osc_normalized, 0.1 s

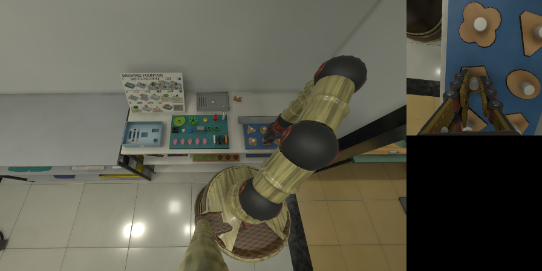R 380 -322 858, 1 0 -100, 100 -1 1, 15. Base. Camera 36 176 1866, 41 -7 -91, -17 -99 0

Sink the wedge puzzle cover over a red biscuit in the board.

[0.000, 0.000, -0.003, 0.000, 0.000, 0.000, 0.62, 0.000, 0.000, 0.000]
